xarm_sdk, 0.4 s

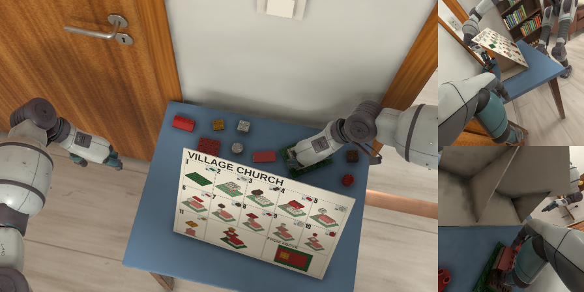R 687 -210 52, 28 1 -96, -10 99 -2, 37, tips 21 18 153, 22 95 154, 9 56 79. L 810 339 95, 0 0 -100, 40 92 0, 50, tips 21 -10 153, 21 -106 155, 9 -54 93. Base. Camera 227 138 1449, 37 -8 -93, -28 -96 -2
right.set_servo_cartesian([687.2, -210.1, 51.9, -178.8, 16.0, -174.0])
right.set_gripper_position(265)
right.move_thumb(20.7, 18.2, 152.9)
right.move_index(21.6, 95.0, 154.2)
right.move_middle(8.7, 56.4, 78.5)
left.set_servo_cartesian([809.5, 339.4, 95.1, 180.0, 0.3, 156.3])
left.set_gripper_position(358)
left.move_thumb(21.2, -9.6, 153.0)
left.move_index(21.4, -106.0, 154.5)
left.move_middle(8.5, -54.3, 92.9)
base.move(0.0, 0.0, 0.0)

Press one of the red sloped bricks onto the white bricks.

right.set_servo_cartesian([687.0, -210.2, 52.0, -178.7, 15.9, -173.9])
right.set_gripper_position(174)
right.move_thumb(21.1, 17.6, 153.0)
right.move_index(21.5, 95.0, 154.2)
right.move_middle(8.7, 56.4, 78.4)
left.set_servo_cartesian([809.9, 339.1, 95.2, 180.0, 0.3, 156.3])
left.set_gripper_position(356)
left.move_thumb(21.0, -9.3, 153.1)
left.move_index(21.8, -106.3, 154.5)
left.move_middle(8.5, -54.2, 92.1)
base.move(0.0, 0.1, 0.0)
